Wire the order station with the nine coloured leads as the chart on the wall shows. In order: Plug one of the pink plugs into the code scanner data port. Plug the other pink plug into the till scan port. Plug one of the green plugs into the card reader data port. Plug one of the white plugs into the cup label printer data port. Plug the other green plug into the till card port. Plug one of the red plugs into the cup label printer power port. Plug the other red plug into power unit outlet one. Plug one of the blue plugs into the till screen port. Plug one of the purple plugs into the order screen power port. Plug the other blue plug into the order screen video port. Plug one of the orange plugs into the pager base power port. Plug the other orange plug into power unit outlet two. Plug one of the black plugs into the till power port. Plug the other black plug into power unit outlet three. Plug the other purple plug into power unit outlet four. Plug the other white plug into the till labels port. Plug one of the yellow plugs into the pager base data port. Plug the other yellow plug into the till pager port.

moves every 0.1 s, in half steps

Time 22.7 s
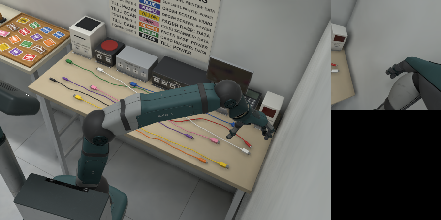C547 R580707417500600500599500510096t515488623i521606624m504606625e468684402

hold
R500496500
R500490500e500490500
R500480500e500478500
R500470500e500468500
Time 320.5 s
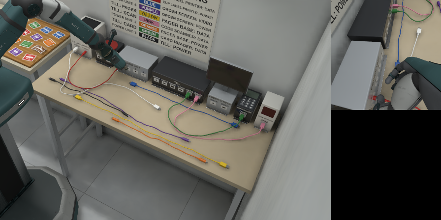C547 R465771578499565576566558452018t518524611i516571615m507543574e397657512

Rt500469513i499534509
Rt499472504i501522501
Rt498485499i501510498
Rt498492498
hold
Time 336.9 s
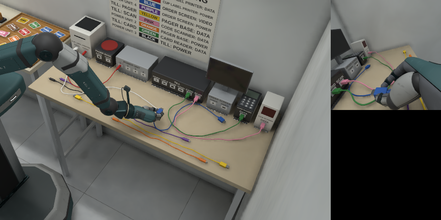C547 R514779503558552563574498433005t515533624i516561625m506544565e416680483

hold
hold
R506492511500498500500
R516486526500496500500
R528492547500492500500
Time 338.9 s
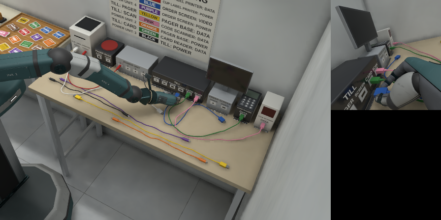C547 R535785535548552571583498445006t515532625i515561626m506544564e419705495

hold
hold
hold
hold
hold
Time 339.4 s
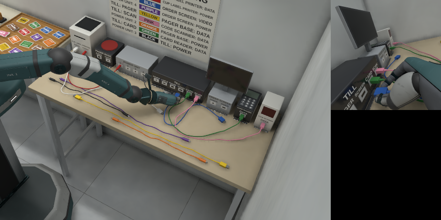C547 R535785535548552571583498445007t515531625i515562626m507545565e419705495

hold
R501500502
R503500508502500499500
R505502513501500497500
R507504514503498497500
R507504514
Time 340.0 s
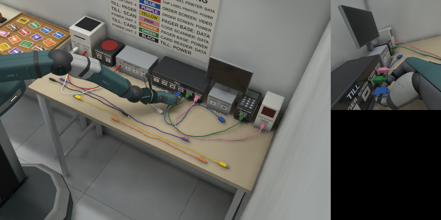C547 R535785537548551571584497445007t515531625i515562626m507545566e419708496

R507502514501498497500
R509498514
R507500512
R505500509
R505498507
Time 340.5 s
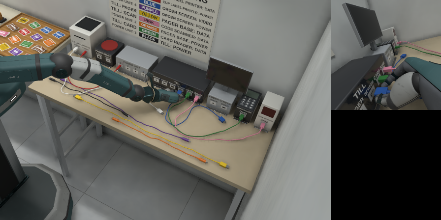C547 R538786541548549572584497446007t514531625i515562626m507545566e418712497

R505500507500500500500i501493498
Rt502508497i501492497
R501500504t503509497i502491497m500500499
Rt504511497i502490497m500500498
Rt504512497i502489497
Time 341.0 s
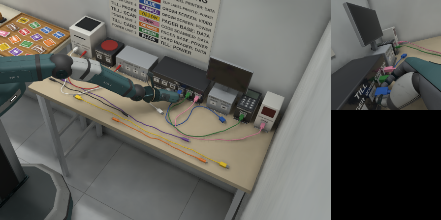C547 R538786542548550573584497446007t514531624i516561625m507545565e418713497

Rt503513496i501488496m500500498
R501500504501500502500t503517495i502485495m500500499
R501500504505504509500t505527490i505474489m500500501
R501500504512506515500t506536483i507466482m500500501
R501500508509504512500
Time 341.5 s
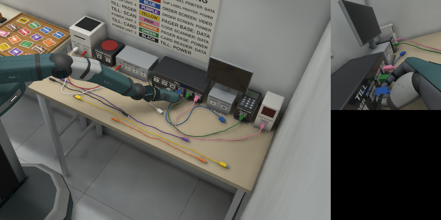C547 R538786542547549573584502445006t514532624i515561625m507545564e418712498

R502498512t507536483i507466482m500500499
R503498514
R504500518500498500500
R505500519
R503500520500498500500
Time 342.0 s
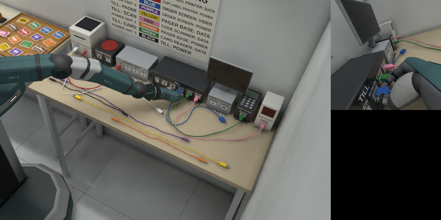C547 R538785543546549574583507444005t512533624i516561625m507545563e418713498

R502502518
hold
hold
hold
Rt510535484
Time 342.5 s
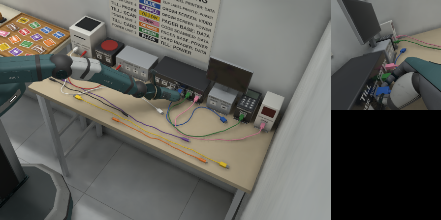C547 R538786544545549574583507445005t512533624i516561625m507545563e418714498

R501502502500500500500
hold
hold
R502500506
R501500504
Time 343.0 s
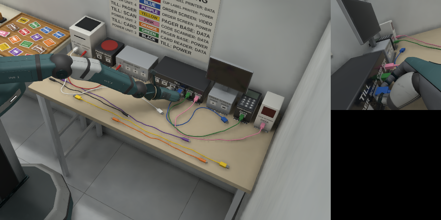C547 R538786544545549574583507445005t514533624i516561625m507545563e418714498

R501500502500500500500
hold
R501500502
hold
R500500500
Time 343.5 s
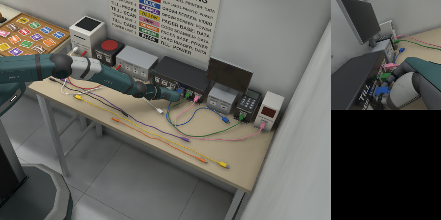C547 R538786543545550574583507444005t514533624i516561625m507545563e418713498

hold
hold
hold
Rt506529488i505472487
Rt502512497i501489497
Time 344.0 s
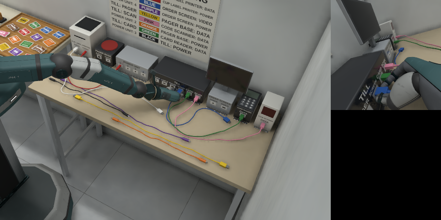C547 R538786543546550574583507444005t514532624i516561625m507545563e418713498

Rt500499500i500501500
Rt500497500i500503500
Rt500496500i500505500
Rt501493500i500508500m500498503
R501500502i499506500m500499507
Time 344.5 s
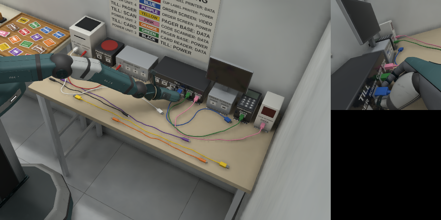C547 R538786543546550574583507444012t514528624i516565625m507545563e418713498

Rt501497500i500503500m500501507
Rm500500506
R500500500i500501500m500500502
Rt500501500m499500502
Ri499502500m499500502
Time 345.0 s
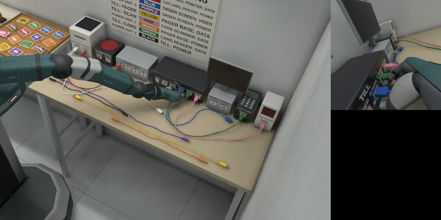C547 R538786544545549574583507444017t515524624i516568625m507543571e418713498

hold
Rm500500502
Ri499502500m500500502
hold
R501500497
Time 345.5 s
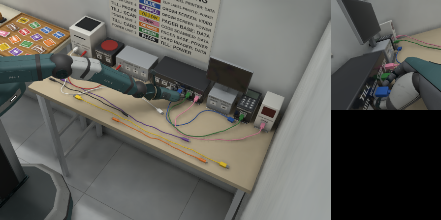C547 R538786544545549574583507444016t515525624i515568625m506543574e418713498

hold
hold
Ri500503501
hold
hold
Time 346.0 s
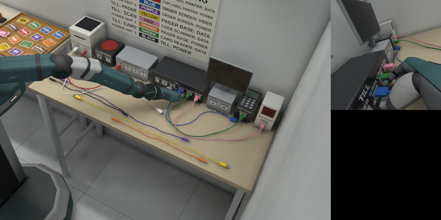C547 R538786543546550574583507444016t515525624i515569626m506543574e418713498

R493486492
R481472483500502500500
R464462471499502503500i499500500
R444460463499502504500i500498500
R424460453498504505500i500498499
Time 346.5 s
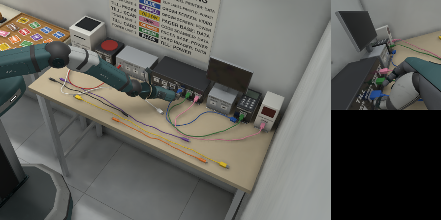C547 R533780538546550573582507443017t515525624i515571626m506543574e417696496

R410460445498504507500
R402458442498504507500
R398458441499506509500
R398458441499506509500
R401458442496506508500
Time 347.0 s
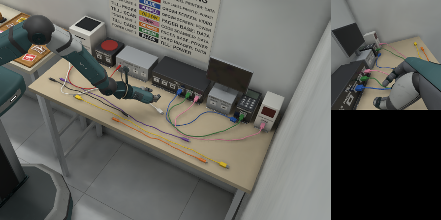C547 R505768521547554570578512438016t515525624i515569625m506543574e408666490

R401460442496506508500
R403460444499506509500
R409462448499506509500
R420468455498506507500
R435474462499506504500
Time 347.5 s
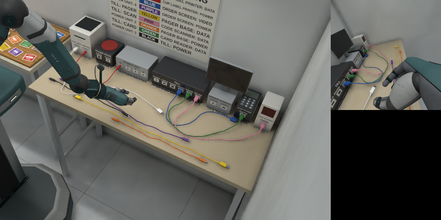C547 R480758506548558566573516434016t515525624i515569625m506543574e393647483

R449482472499504504500
R471490485
R490496495
hold
hold
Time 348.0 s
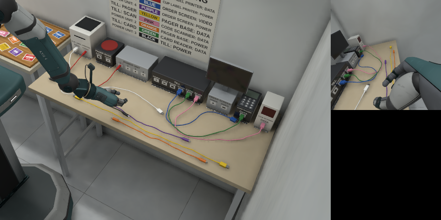C547 R473755502548559565571517432016t515525624i515569625m506543574e388642481

hold
R499500498 B501500501
B509500501
B524500501
R506502498 B539500501
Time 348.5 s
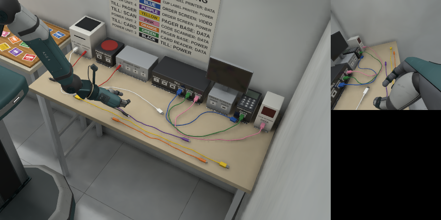C547 R478755499548559565572516432016t515525624i515569625m506543574e392642479

B549500501
B552500501
R498500501500500500500 B548500501
B539500501
B524500501
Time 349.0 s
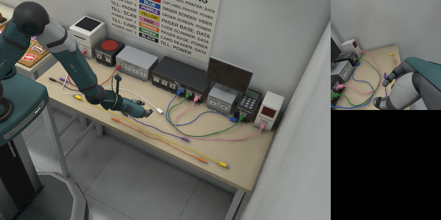C547 R501755488547559565572517433016t515525624i515569625m506543574e414642467

B509500502
B500500508
B499500518
B500500529
B500500539
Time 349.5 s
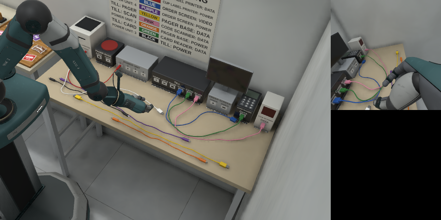C547 R500755497543559568576517437016t515525624i515569625m506543574e416642469

R499500503 B500500549
B500500557
B500500564
B500500570
R499498503500500500500 B500500575
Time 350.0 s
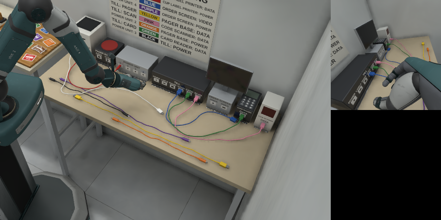C547 R488755531526559576589517457016t515525624i515569625m506543574e414642483

R499498503 B500500578
B500500580
B500500580
B500500578
B500500575
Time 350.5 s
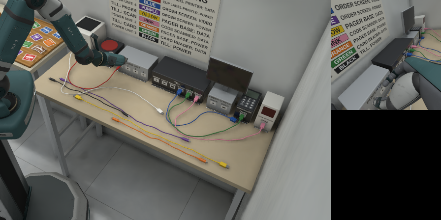C547 R466755565505559581597517482016t515525624i515569625m506543574e406642501

B500500571
B500500565
B500500558
B500500550
R501500497 B500500540
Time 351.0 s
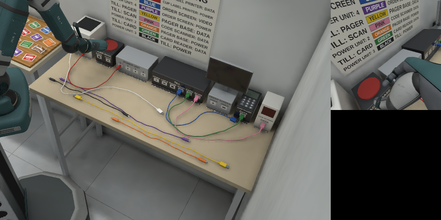C547 R439755589486559579598517505016t515525624i515569625m506543574e396642513

B500500530
R502500499 B500500520
B500500509
R502500499
hold
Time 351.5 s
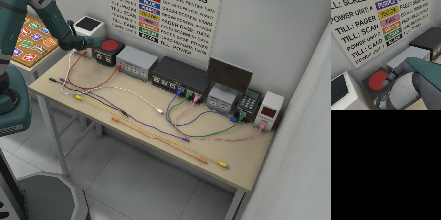C547 R432755594481559578598517511016t515525624i515569625m506543574e393642515

hold
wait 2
Rt500497500i500504501
Rt500488502i499515502
Rt500475501i499527501
Rt500469499i500530498
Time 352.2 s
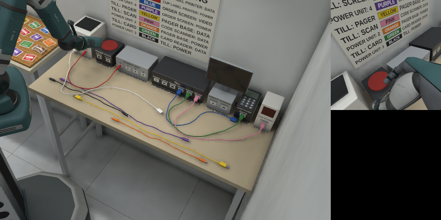C547 R432755594481559578598517511034t515514626i514583627m506543574e393642515

Rt501474497i501522497
Rt500484497i501512497
hold
hold
R516500490499502498500t500502501i500497501
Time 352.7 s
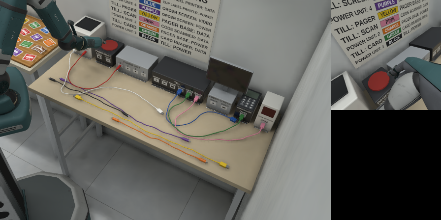C547 R432755594481559578598517511071t515488623i515605624m506543574e393642515

R530502478497506499500t500515501i500488501
R547508466495508498500t500512501i500487501
R561514457494512496500t500512500i500488498
R577520449494514496500t500507496i500489489
R589522440492516496500t500510490i500487482
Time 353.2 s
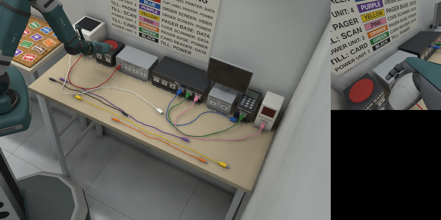C547 R443757586488562577599515503050t515502624i515589624m506543574e399644513

R595524434492518495500t501512483i501490485
R598526430490518495500t501509486i501491492
R601524432490516495500t501511490i502490498
R600524430490516497500t501511497i502488500
R600524430490516497500t501510499i501495500
